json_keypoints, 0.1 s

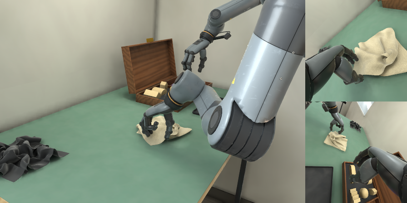R 472 -335 965, 0 -1 -100, 54 84 -1, 40, tips 17 19 124, 26 75 125, 6 75 125, -13 40 67. L 436 36 812, -3 -1 -100, -100 -7 3, 49, tips 17 -14 123, 27 -80 125, 6 -79 125, -13 -41 66. Base. Camera 42 745 1224, 48 -81 -34, -85 -52 4
{"right": {"points": [471.7, -334.0, 1084.6, 455.4, -360.0, 964.8, 487.7, -309.5, 964.4], "thumb": [16.5, 18.8, 123.9], "index": [26.1, 75.5, 124.9], "middle": [5.6, 75.0, 125.2], "ring": [-13.1, 40.5, 66.7]}, "left": {"points": [438.9, 37.3, 932.1, 401.2, 33.5, 813.2, 469.9, 38.5, 811.2], "thumb": [17.1, -14.0, 123.4], "index": [26.5, -79.6, 124.7], "middle": [5.6, -79.3, 124.6], "ring": [-13.1, -40.6, 66.5]}, "base": [0.0, 0.0, 0.000]}

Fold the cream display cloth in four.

{"right": {"points": [471.8, -334.1, 1084.7, 455.6, -360.0, 964.9, 487.8, -309.7, 964.6], "thumb": [16.5, 18.9, 123.9], "index": [26.3, 75.5, 124.9], "middle": [5.6, 74.9, 125.1], "ring": [-13.2, 40.6, 66.2]}, "left": {"points": [438.6, 37.8, 926.1, 400.9, 33.9, 807.2, 469.7, 38.8, 805.2], "thumb": [16.4, -14.1, 123.7], "index": [26.4, -79.8, 124.7], "middle": [5.6, -79.4, 124.6], "ring": [-13.3, -41.2, 66.4]}}
